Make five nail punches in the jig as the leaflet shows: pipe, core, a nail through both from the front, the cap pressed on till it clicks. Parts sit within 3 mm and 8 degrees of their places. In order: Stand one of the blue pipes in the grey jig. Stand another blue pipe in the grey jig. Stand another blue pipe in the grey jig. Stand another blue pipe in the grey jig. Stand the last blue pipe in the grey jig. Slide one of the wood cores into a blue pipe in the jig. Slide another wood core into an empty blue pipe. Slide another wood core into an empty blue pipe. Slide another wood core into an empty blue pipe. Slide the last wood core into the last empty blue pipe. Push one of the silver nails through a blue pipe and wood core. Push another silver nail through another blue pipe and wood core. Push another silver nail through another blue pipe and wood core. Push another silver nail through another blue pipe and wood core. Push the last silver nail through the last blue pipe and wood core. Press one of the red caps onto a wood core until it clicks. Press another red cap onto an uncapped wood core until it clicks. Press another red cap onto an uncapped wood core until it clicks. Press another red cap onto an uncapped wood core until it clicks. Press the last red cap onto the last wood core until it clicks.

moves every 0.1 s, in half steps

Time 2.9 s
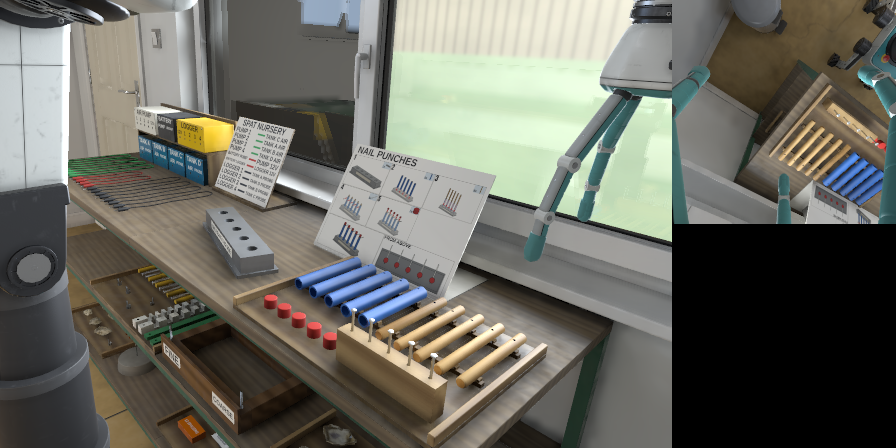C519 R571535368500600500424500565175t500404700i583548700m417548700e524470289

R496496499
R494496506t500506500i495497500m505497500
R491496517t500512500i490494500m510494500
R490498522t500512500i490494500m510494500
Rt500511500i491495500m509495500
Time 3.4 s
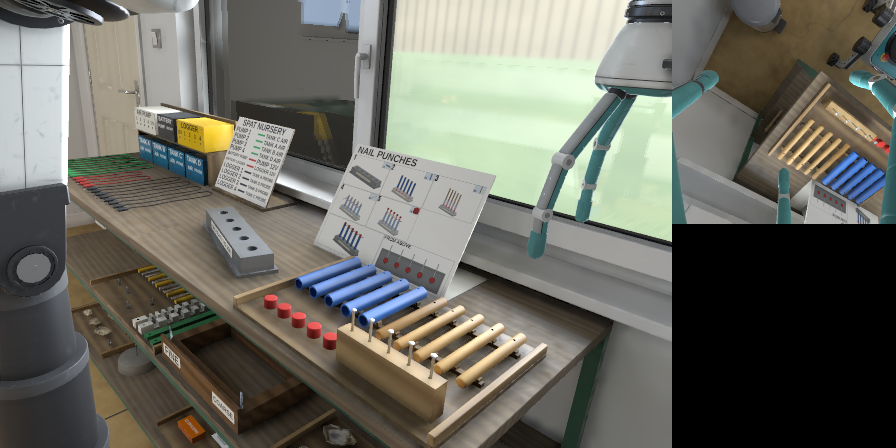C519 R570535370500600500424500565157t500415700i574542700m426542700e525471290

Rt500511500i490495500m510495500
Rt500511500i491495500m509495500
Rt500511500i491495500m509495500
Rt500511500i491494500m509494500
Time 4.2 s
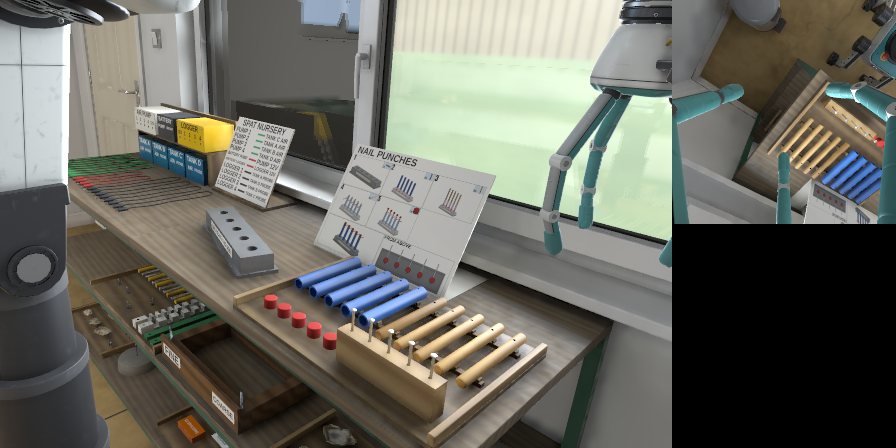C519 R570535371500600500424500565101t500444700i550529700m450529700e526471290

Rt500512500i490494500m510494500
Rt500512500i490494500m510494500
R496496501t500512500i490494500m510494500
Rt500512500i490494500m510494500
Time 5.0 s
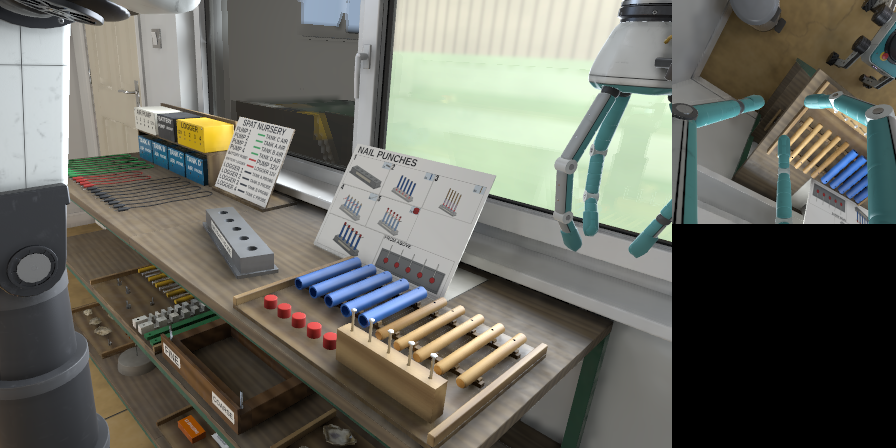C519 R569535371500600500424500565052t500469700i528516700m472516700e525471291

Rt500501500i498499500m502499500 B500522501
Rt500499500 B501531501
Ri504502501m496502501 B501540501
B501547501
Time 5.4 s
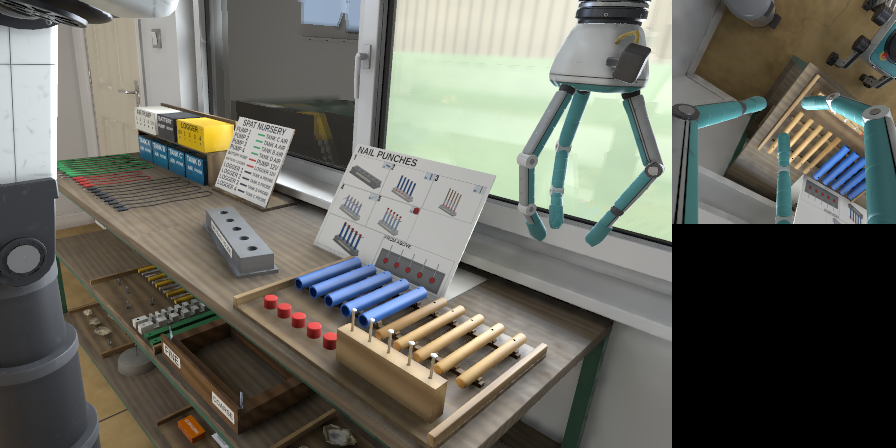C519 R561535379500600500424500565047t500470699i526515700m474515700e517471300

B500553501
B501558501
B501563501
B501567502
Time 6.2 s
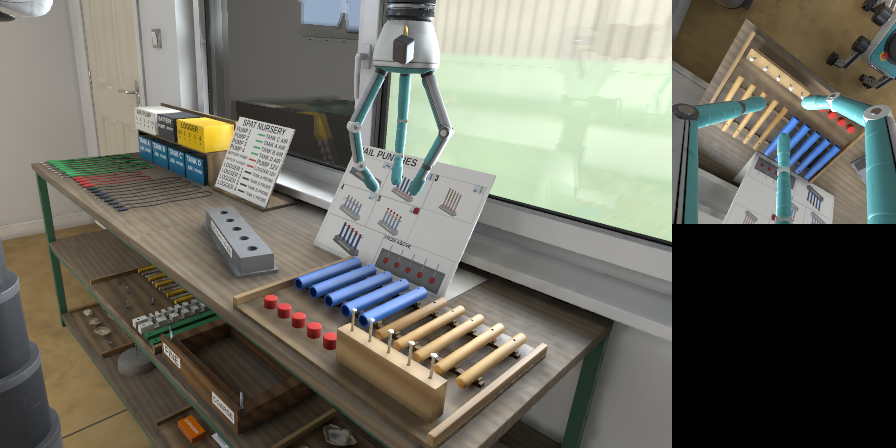C519 R518534418500600500424500565047t500470699i526515699m474515699e476471337

B501565501
B501562502
B501557502
B501550501
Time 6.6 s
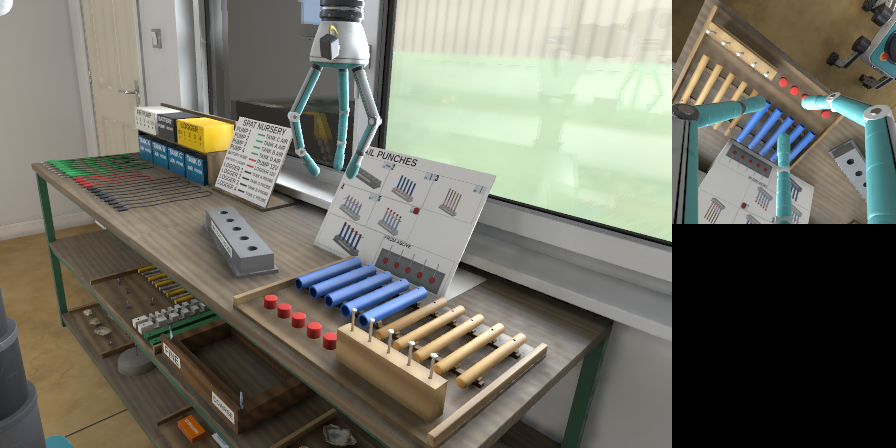C519 R498534436500600500423500564047t500470699i526515699m474515699e456471355

B500543501
B500535501
B500526501
B500517500
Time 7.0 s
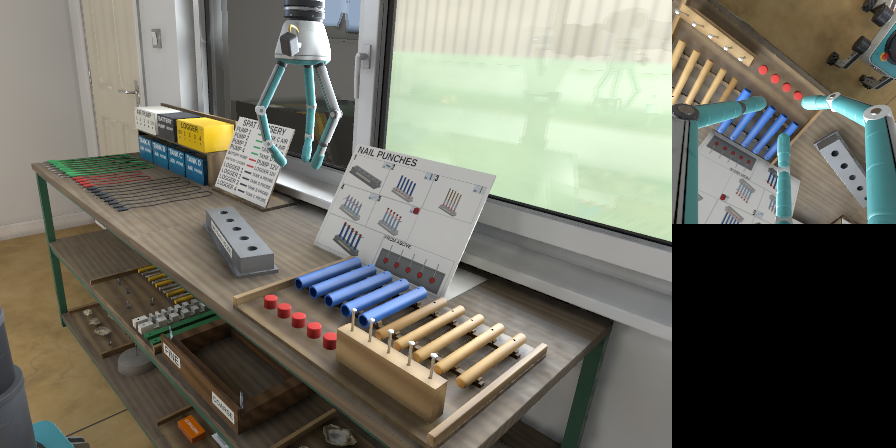C519 R486534447500600500423500564047t500470699i526515699m474515699e445471365

B500508500
hold
hold
hold
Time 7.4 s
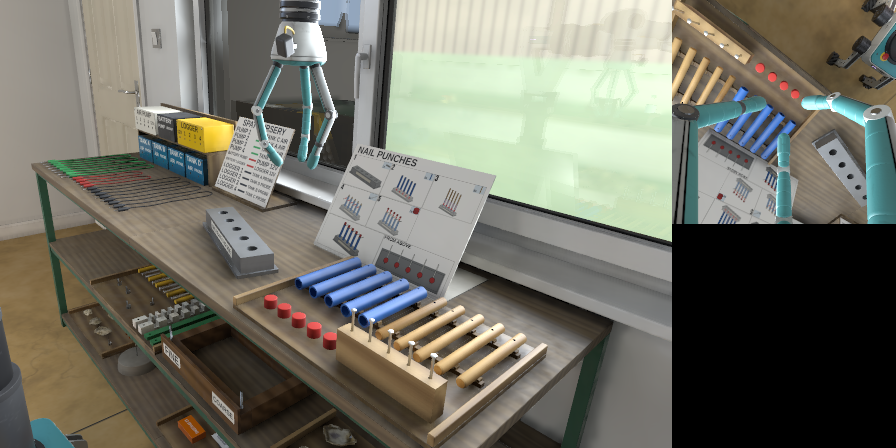C519 R486535447500600500423500564047t500470699i526515699m474515699e443471366

R494496508
R494496523497498497500
R497502537494498495500
R499508552494498494500
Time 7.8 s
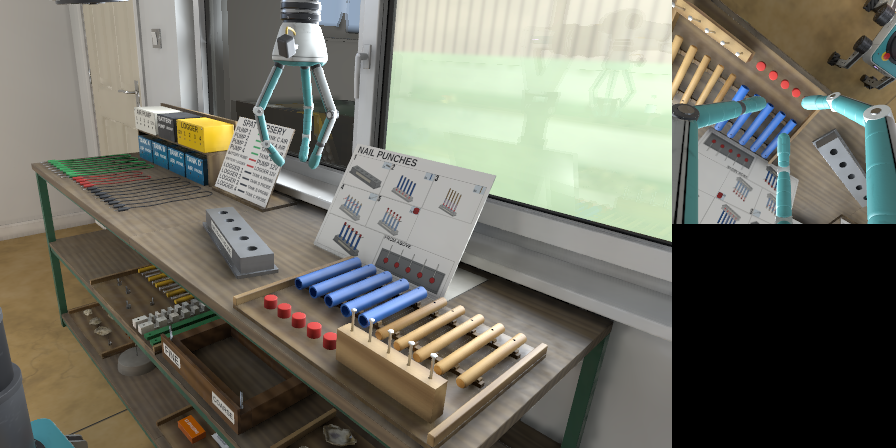C519 R486535450501600499423501564047t500470699i526515699m474515699e445472369

R498518568494498494500
R495526581496498493500
R490536589
R483544593499502496500e534582575
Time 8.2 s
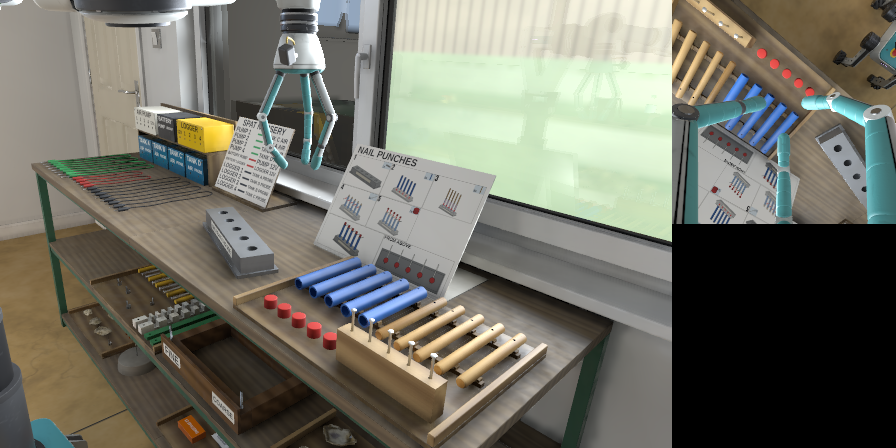C519 R486539461504600496422506563047t500470699i526515699m474515699e451476379

R476552591501506498500e527600573
R470562587504510499500e516624573
R464574580505514503500e505628565
R465570565506514505500e495612552
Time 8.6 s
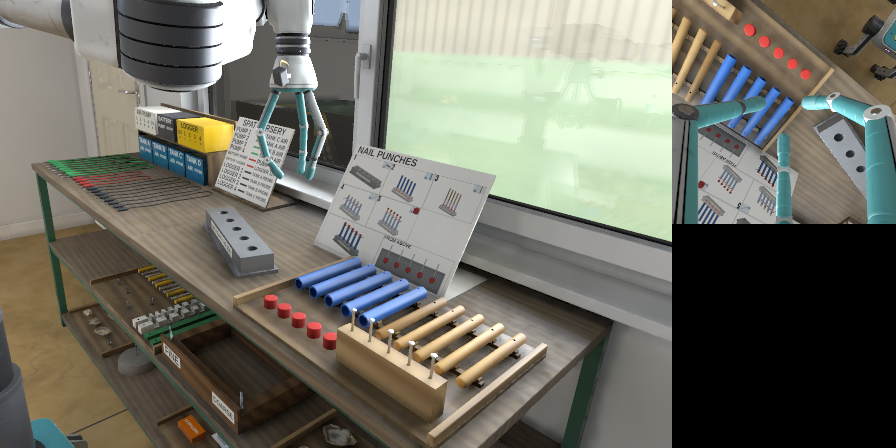C519 R483548476504600497425505566047t500470699i526515699m474515699e455492391

R467560548506514505500e486596538
R469550535506514505500e483580528
R475540522504512505500e484560517
R483526512501510504500e488540510
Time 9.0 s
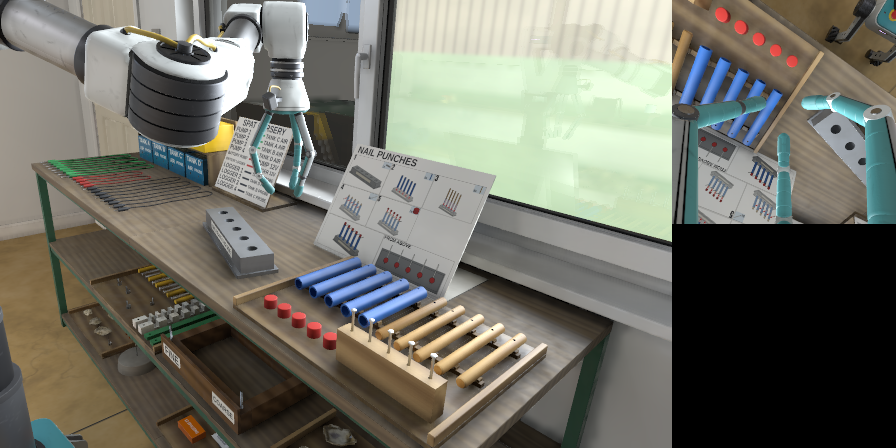C519 R478557483501600500430501571047t500470699i526515699m474515699e453507397

R489514505
hold
hold
hold
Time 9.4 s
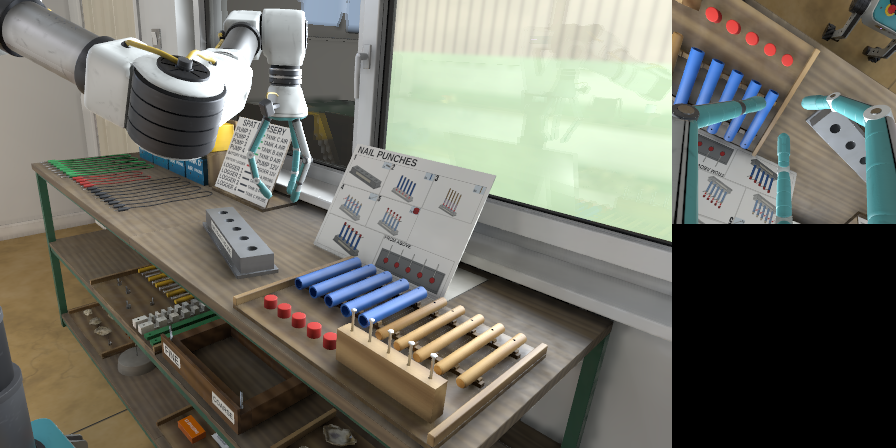C519 R477560484500600500432500573047t500470699i526515699m474515699e453509398

R508514512e503496503
R522534525e505498515
R540558542e505512536
R551576551
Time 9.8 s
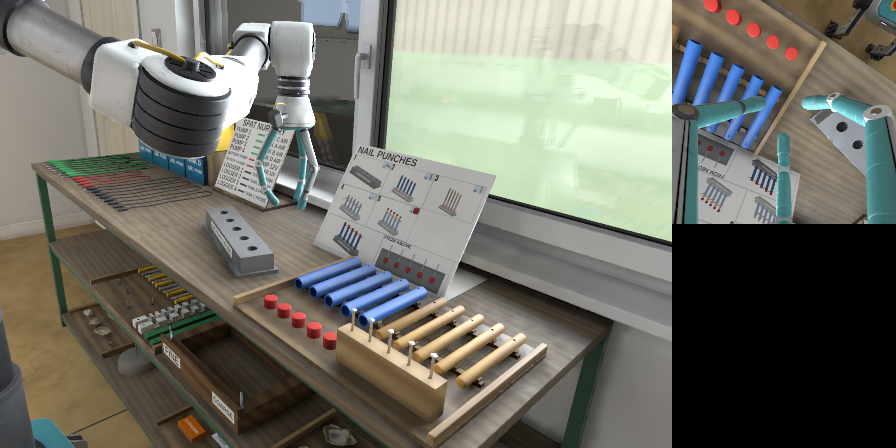C519 R481566488499600500432500573047t500470699i526515699m474515699e453510401

R560590561
R564596564
R566598566
R566598566
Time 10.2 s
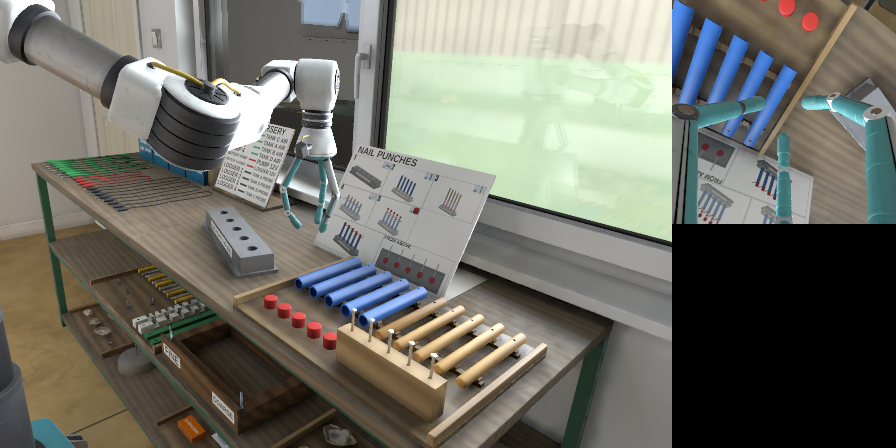C519 R492582498499600499432500573047t500470699i526515699m474515699e453516414

R563594562
R557586558503498495500
R546572549
R536554537
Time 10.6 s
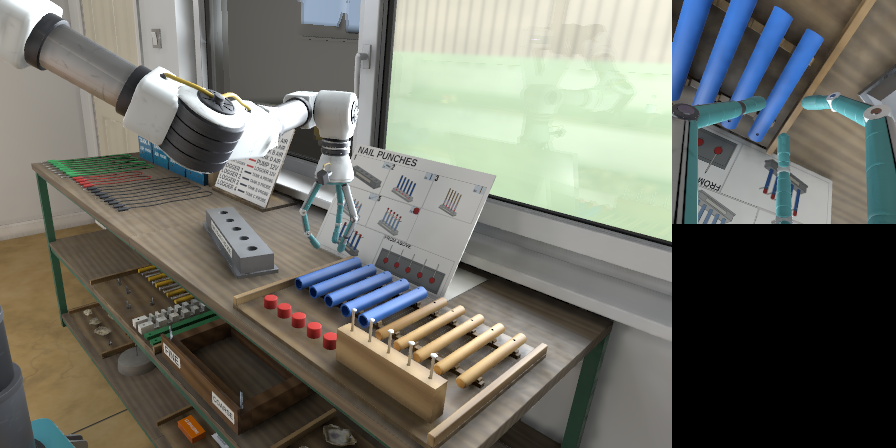C519 R502596508499600500431500573047t500470699i526515699m474515699e451521429

R522532523501500498500
hold
hold
hold
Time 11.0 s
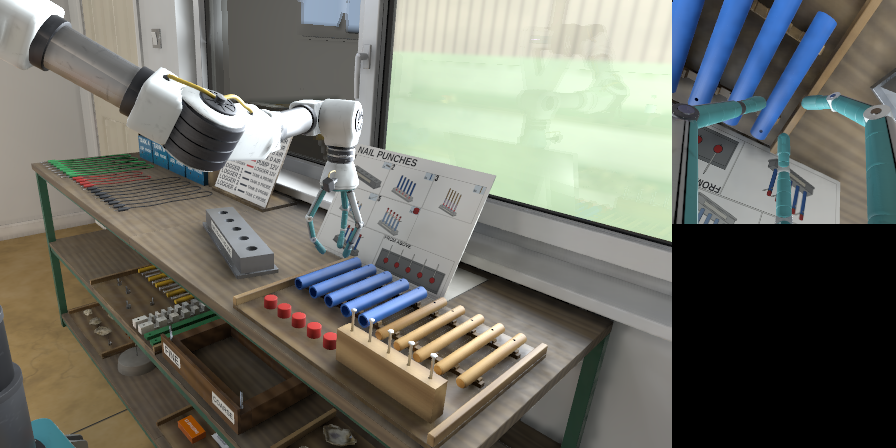C519 R504599510500600500431500573047t500470699i526515699m474515699e451522434

hold
R499522498
R499546496
R499560496
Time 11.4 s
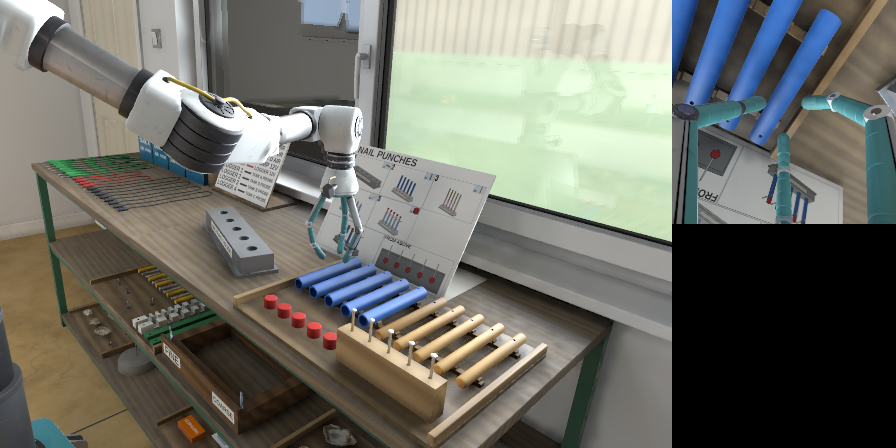C519 R504604509500600500431500573047t500470699i526515699m474515699e450523435

R499556496
R498536499
hold
hold
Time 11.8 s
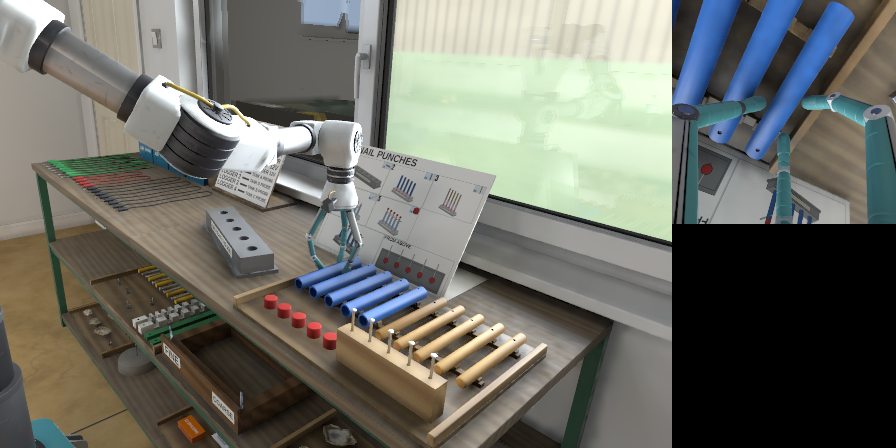C519 R504610509500600500431500573047t500470699i526515699m474515699e448525436

hold
hold
Rt500503500i498499500m502499500
Rt500508500i493496500m507496500
Rt500501500i499499500m501499500
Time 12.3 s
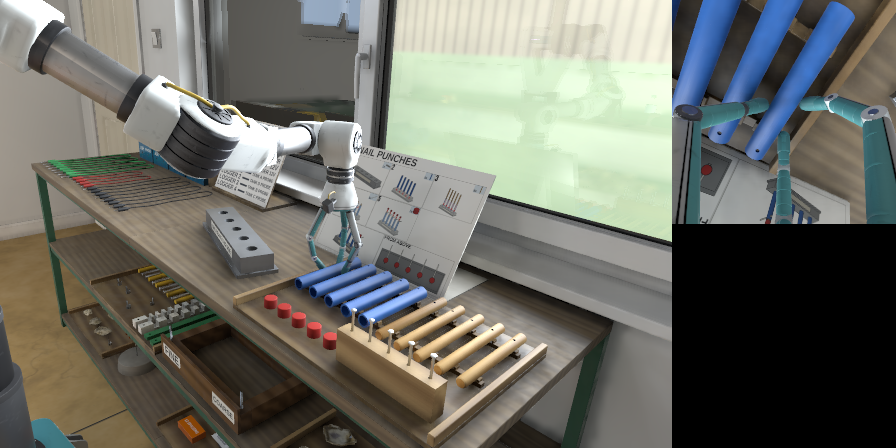C519 R504610509500600500431500573038t500475700i522513699m478513699e448525436

Rt500510497i487493496m513493496
Rt500523492i472484489m528484489
Rt500536486i458476479m542476479
R498492499t500536486i465476481m535476481
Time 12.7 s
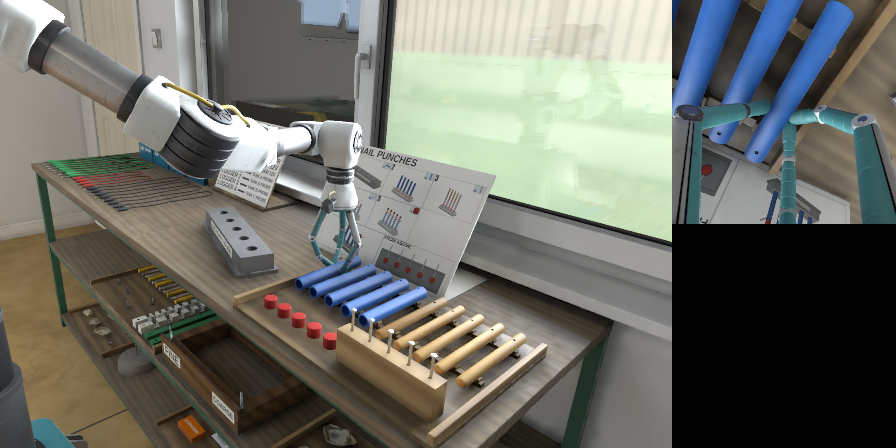C519 R504610509500600500431500573017t500478698i504510694m496510694e448525436

R496474499t500540484i476475486m524475486
R492450502499502498500i478474486m522474486
R474430516502504493500t500537486i478473486m522473486
R450422536505506488500i478472485m521472485
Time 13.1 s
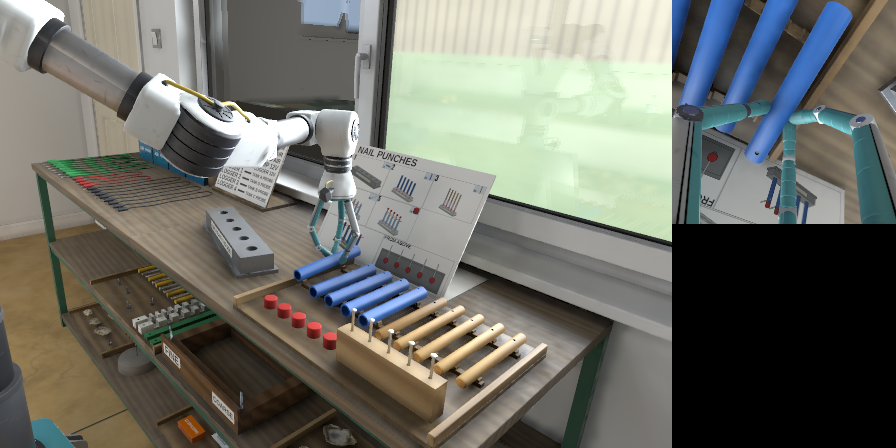C519 R503603511502600501432501574017t500477698i504510695m496510695e449524434

R425426554509508483500i479472485m520472485
R410436567512508478500i481472486m519472486
R398444575513510475500t500537486i483473487m518473487
R394450578515510474500i484473487m517473488
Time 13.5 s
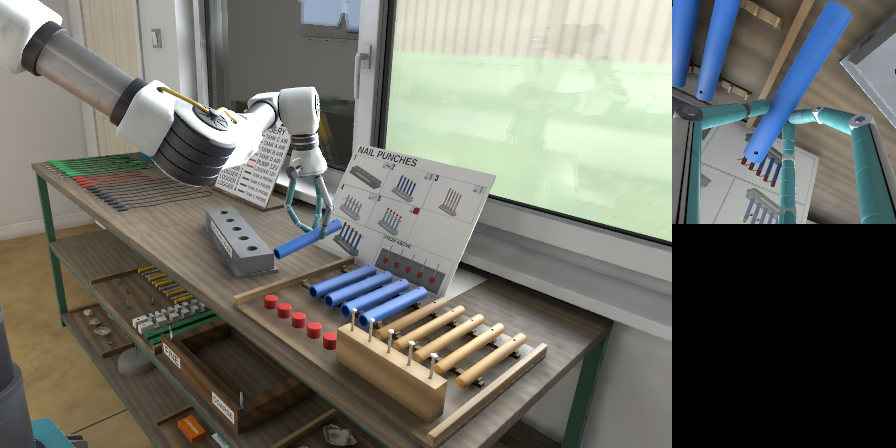C519 R490593522515599507436504577016t500477698i504509695m496509695e448526430

R393454581515512474500t500537486i485473488m515473488
R391460581515512474500t500536487i475479485m525479485
R390466584518510476500t500536487i475480485m524480486
R390470584517510474500t500490505i512511506m488511506
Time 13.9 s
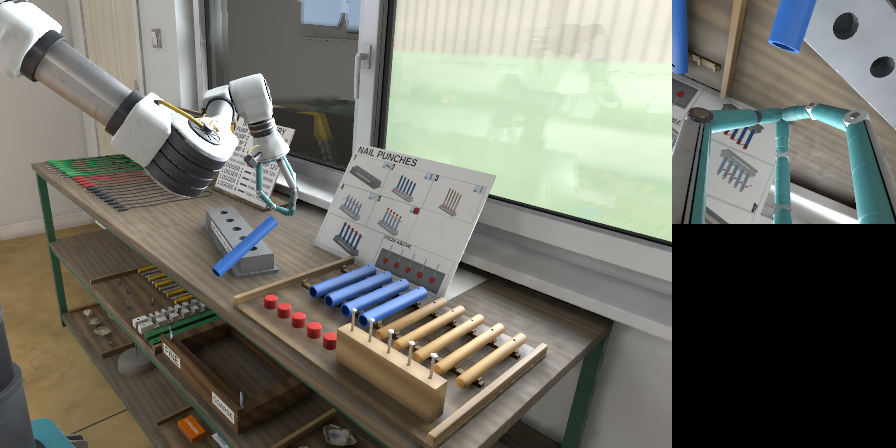C519 R473586536530594514442506581000t500493694i504500694m496500693e444532435

R393474581518510476500t500488506
R420482560513508481500t500489505m488509505
hold
hold
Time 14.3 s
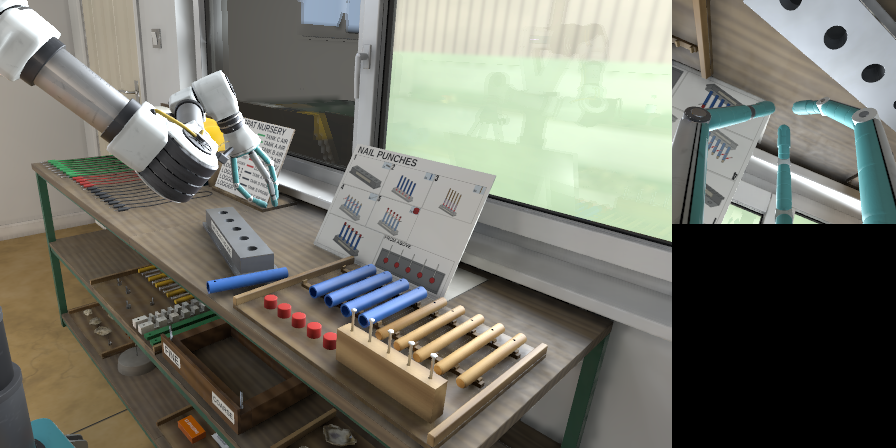C519 R462583545539590519446506584024t500482699i516509699m484509699e438537443

hold
hold
hold
hold
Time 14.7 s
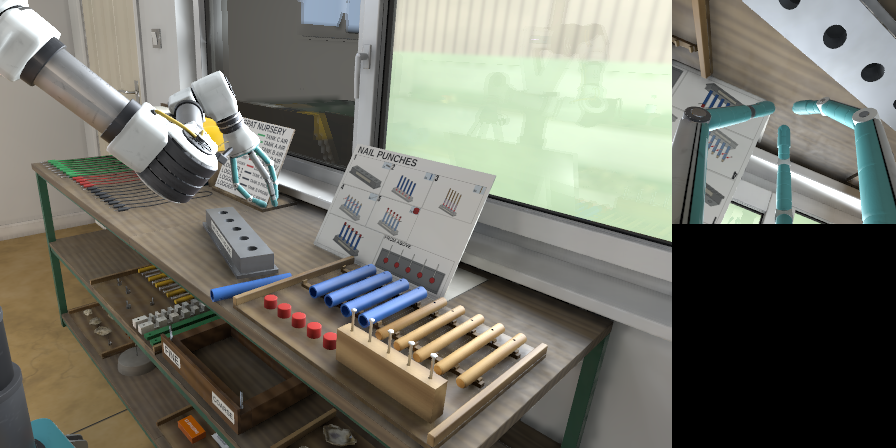C519 R462583545539590519446506584024t500481699i516509699m484509699e438537443

hold
hold
hold
B499502498
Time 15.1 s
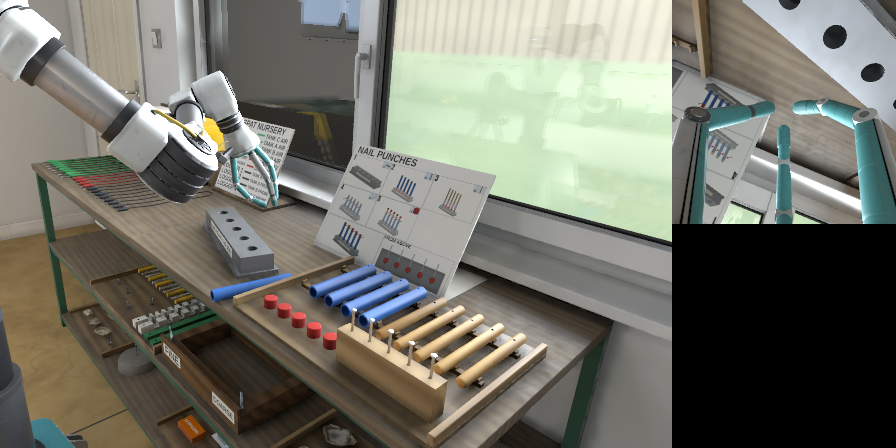C519 R462583545539590519446506584024t500481699i516509699m484509699e438537443

B498509493
B496520485
B495531478
B493540471
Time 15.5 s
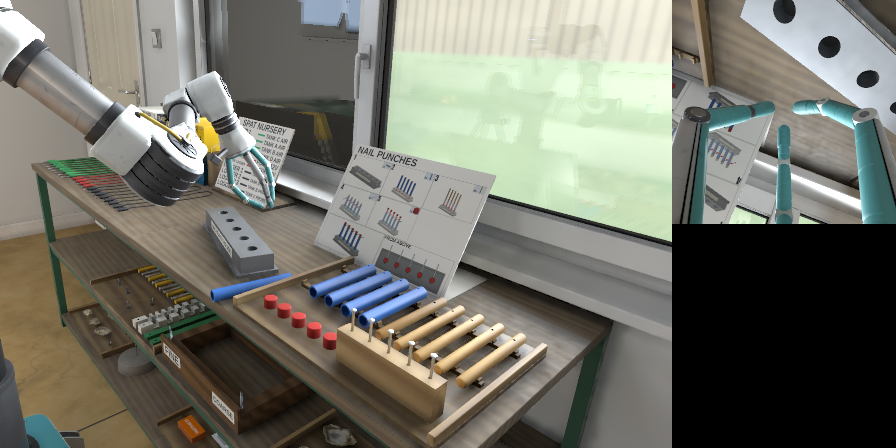C519 R459584542540590517450505587024t500481699i516509699m484509699e430537442

B491548464
B490555459
B490560455
B489564451
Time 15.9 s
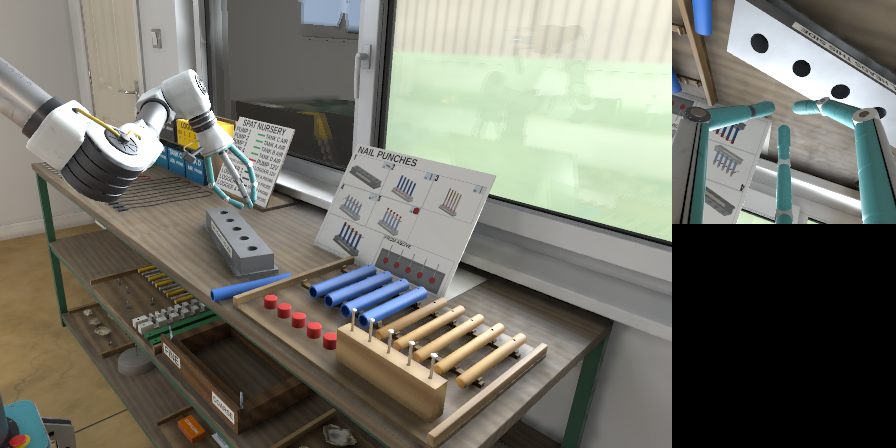C519 R447583539542590512462506592024t500481699i516509699m484509699e408537443

B489566449
B489567449
B489567450
B489565451
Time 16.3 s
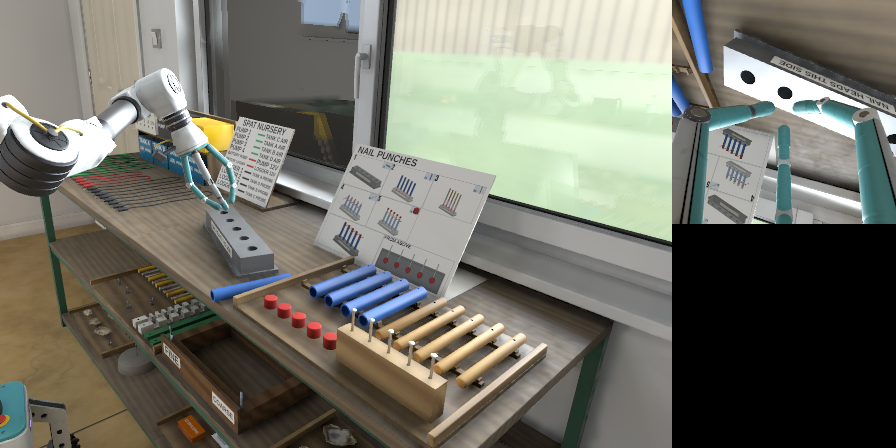C519 R436583535543590506474506596024t500481699i516509699m484509699e381537445

B490560454
B491554459
B491547465
B493538471
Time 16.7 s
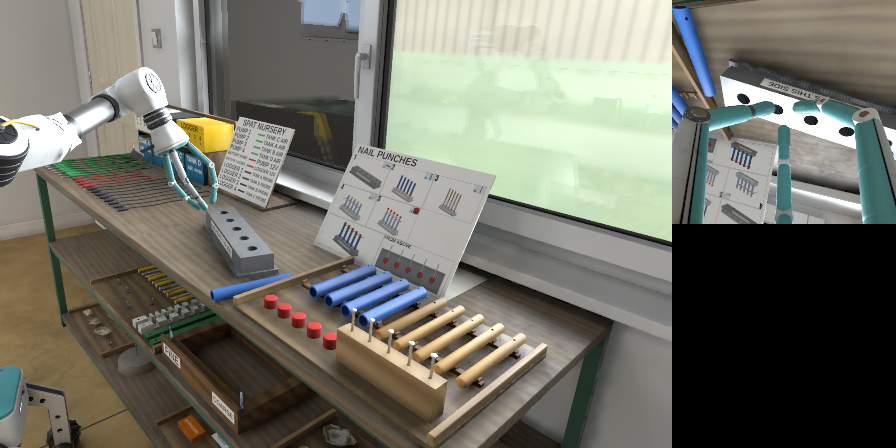C519 R423583534544590500488506599024t500481699i516509699m484509699e359537450

B495529478
B496519485
B498509493
hold
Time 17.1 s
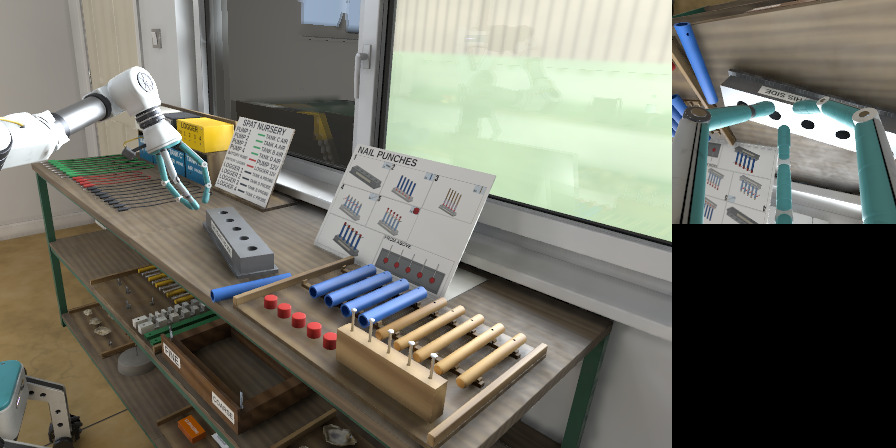C519 R420583533544590498491506599024t500481699i516509699m484509699e351537452

hold
hold
hold
hold
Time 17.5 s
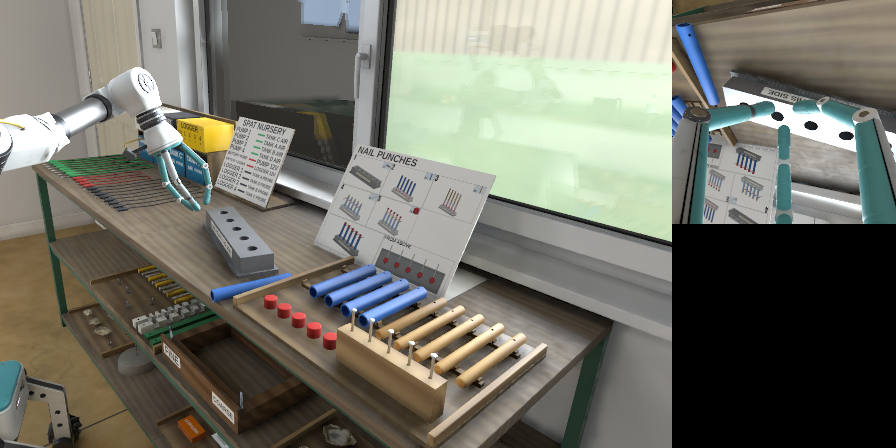C519 R420584532544590499491506599024t500481699i516509699m484509699e351537452

hold
hold
hold
hold
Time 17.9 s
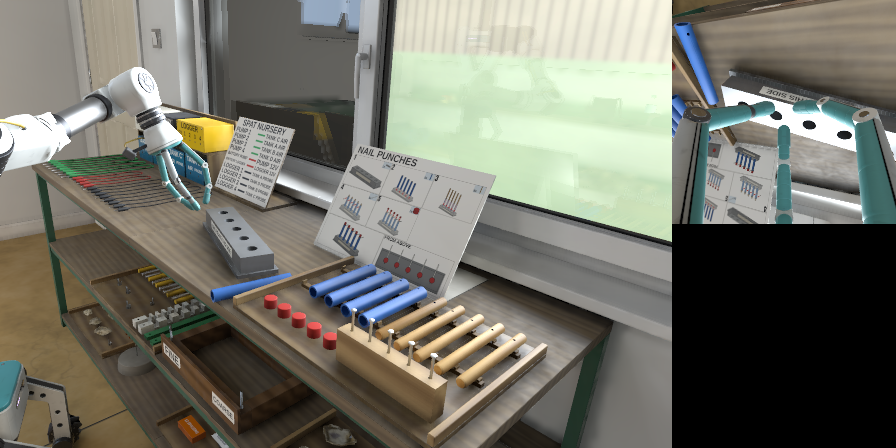C519 R420583533544590499491506599024t500481699i516509699m484509699e351537453

R512500484495496504500t500498500i502501500m498501500
R529502464490490509500t500492500i507504500m493504500
R552504438484484515500t500489500i510506500m491505500
R567508419479478519500
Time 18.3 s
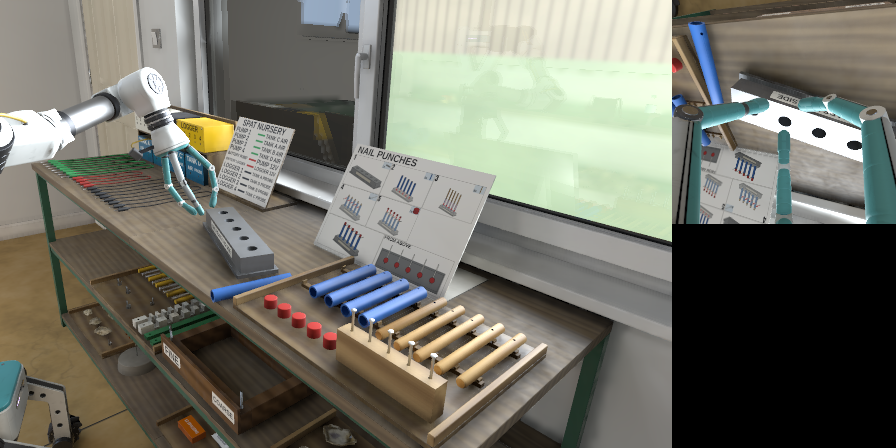C519 R425585526539592495485511598042t500472700i524514699m477513699e353535451

R580508405476474524500
R584510399475472527500
R587510396477470528500
R585512396477470528500
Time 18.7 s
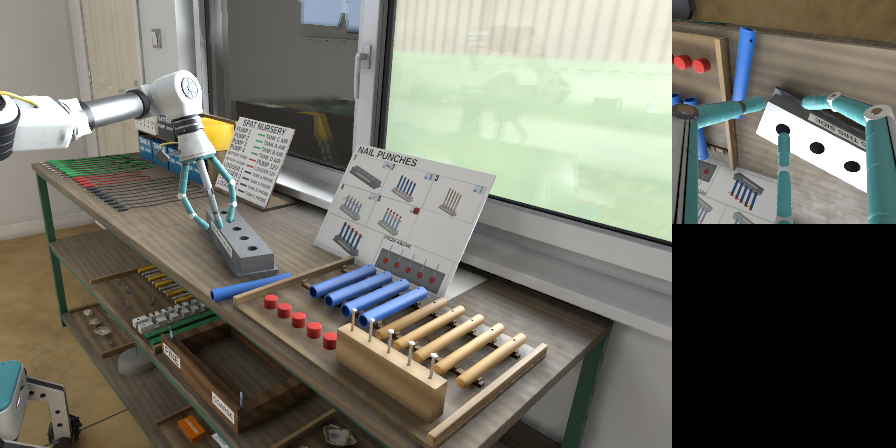C519 R439587509526596488467521592047t500470699i526515699m475514699e359526449

R585516396479470527500
R579526403481472527500
R561550425486478521500
R537572451490486514500
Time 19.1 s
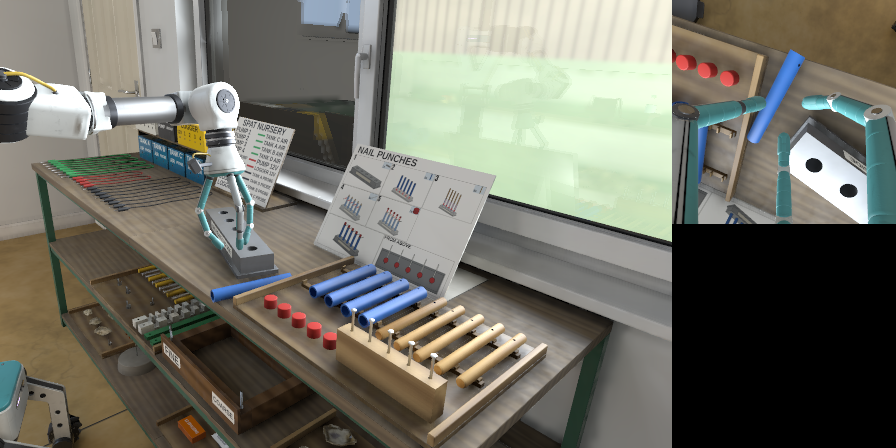C519 R450594494514597481451523584047t500470699i526515699m475514699e364518454

R516578478
R504566493
R499542498
hold
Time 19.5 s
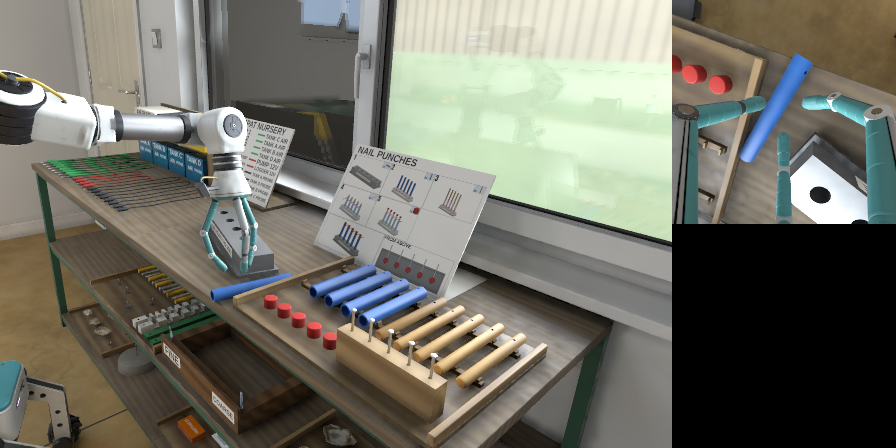C519 R452604492512597480449524583047t500470699i526515699m475514699e364520459

hold
hold
hold
R498522494500498500500
R501544489
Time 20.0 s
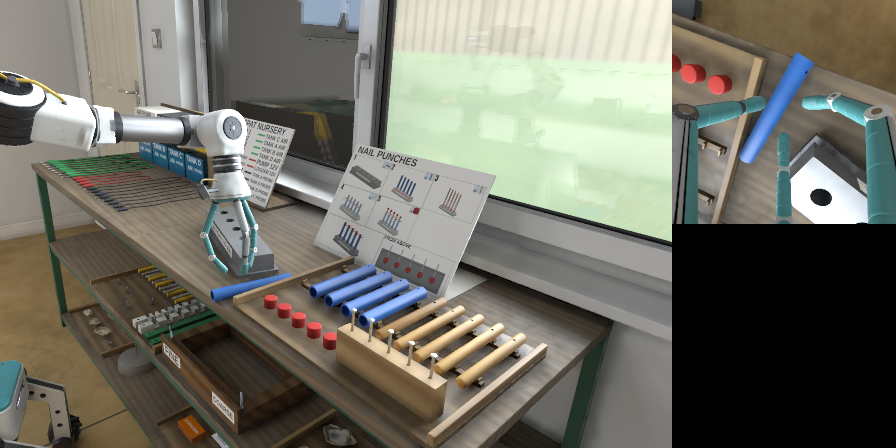C519 R452605492513597480449524582047t500470699i526515699m475514699e364521460

R502558487
R502554487
R501534491
R499516496
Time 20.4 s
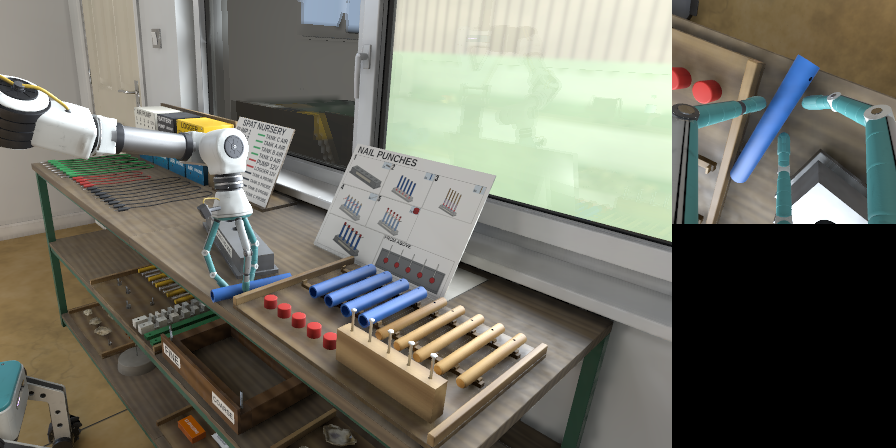C519 R453614490513597480448524582047t500470699i526515699m475514699e363523464

hold
hold
hold
Rt500503500i498499500m502499500
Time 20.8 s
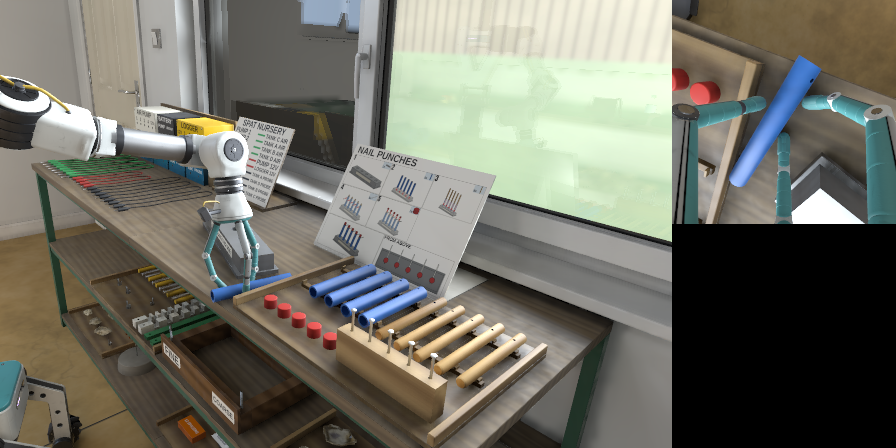C519 R453615489513597480448524582047t500470699i526515699m475514699e363523464

Rt500508500i493496500m507496500
Rt500511500i490494500m509495500
Rt500509497i489494497m511494497
Rt500521492i475485490m525485490
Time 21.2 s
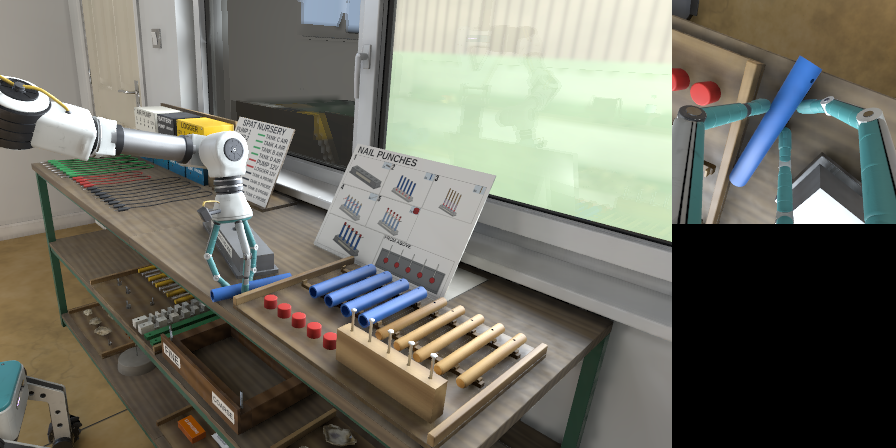C519 R453615489513597480448524582030t500477699i517512698m484512698e363523464

Rt500534485i463476480m537476480
R496492501t500534486i465476480m536476480
R495470504t500539484i475476485m526475484
R493444511499498498500i476476486m524475485
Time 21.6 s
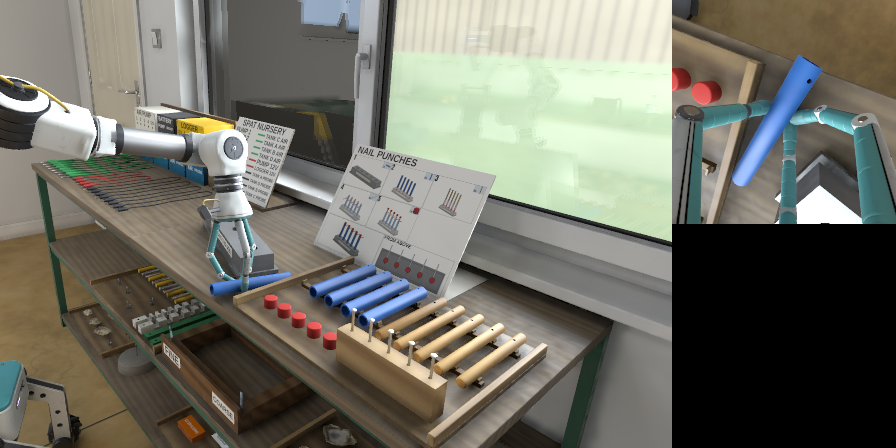C519 R453613490513597480448524582016t500478698i504510694m497510694e363523463

R487416525497488497500t500537485i477475486m523475486
R481402539494476495500m523474485
R478408553491466492500
R476426560489458491500i478474486m522473485
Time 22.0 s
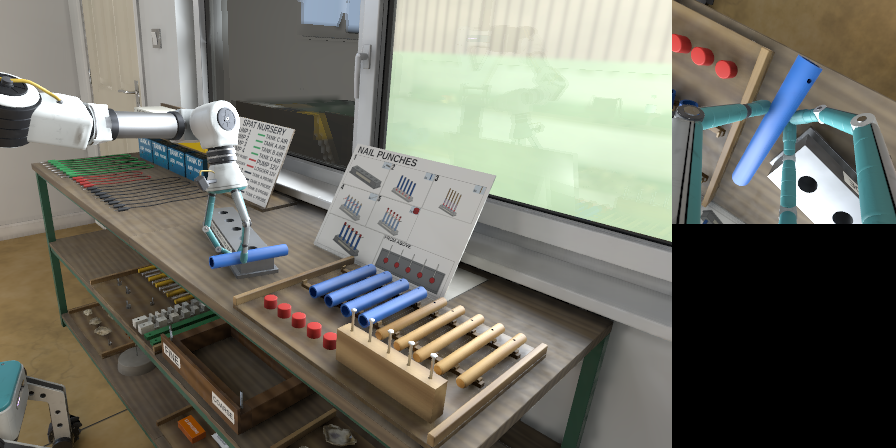C519 R451599496519596479439529574016t500478698i504510694m497510694e364521457

R476450564486456490500e503490489
R474464566484454490500i479473486m521472485
R474474566483454491500m520472486
R474478566483454491500i480473487
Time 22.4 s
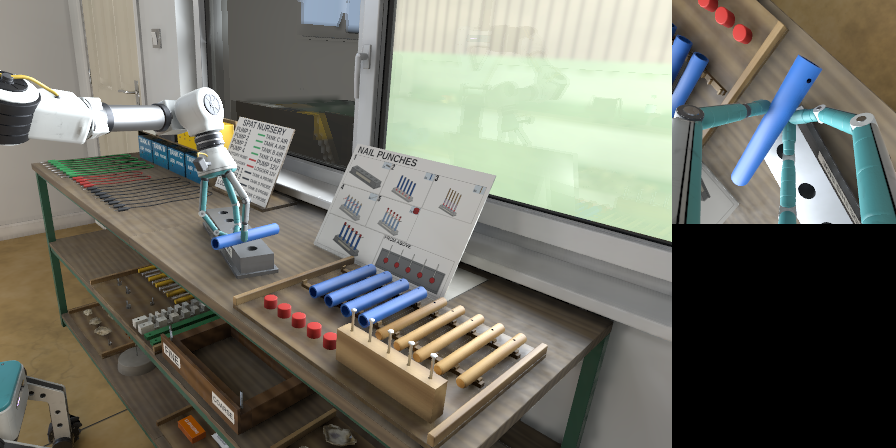C519 R448593506530592477424538553016t500477698i504509694m496509695e364520455

R475478568481454491500
R477478568480454489500i482473487m519472486
R477478568478454490500m518472487
R476480566478456490500i483474488m517473488
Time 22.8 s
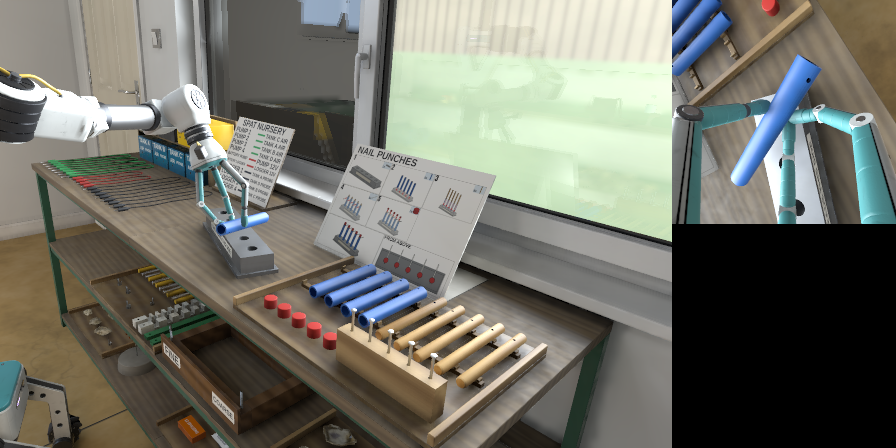C519 R446590517542588476416547527016t500477698i505509695m496509695e364520458

R476480566476456491500
R476480566474458491500
R477478568474458489500t500537486i485474489m515472488
R476478566472458490500
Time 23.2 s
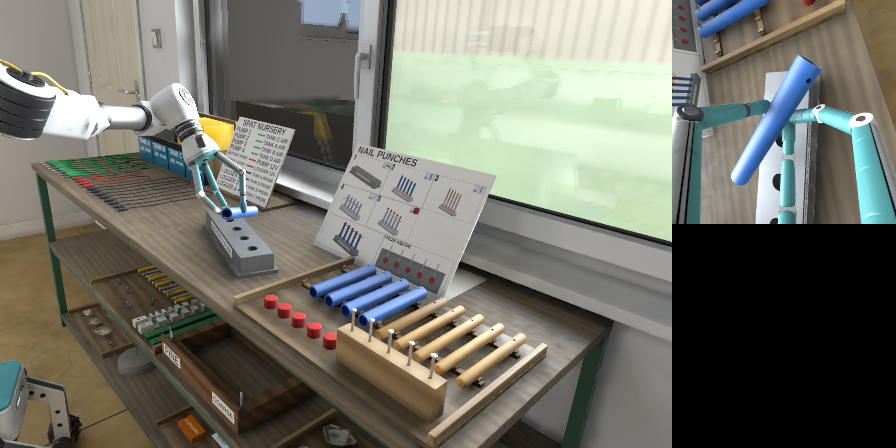C519 R443586528552582475416554499016t500477698i505509695m496509695e365519463

R476480566472460490500i487474490m514473489
R476480566470460490500t500537485i488474490m513473489
R477480568470462490500t500536486i489475491m511474490
R476480566468462491500i490475491
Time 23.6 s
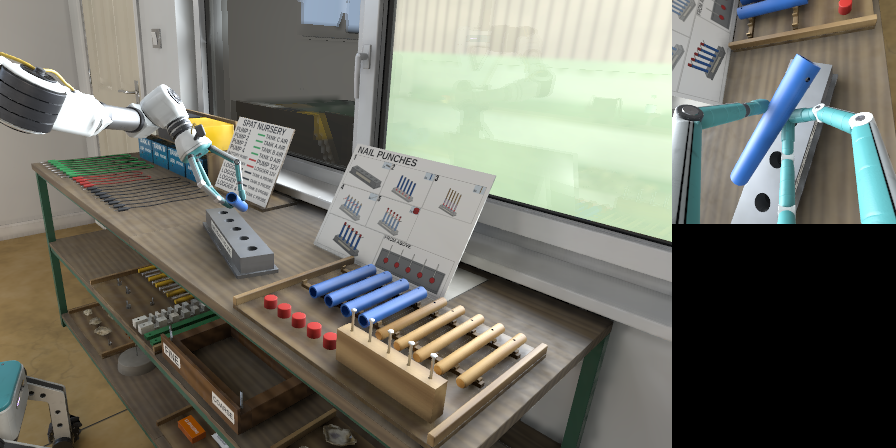C519 R440583538562574474422555471016t500476699i505508695m496508695e366518470

R476480566466462492500m510474491
R476478566466464492500
R477480568464464490500
R478480565464466490500
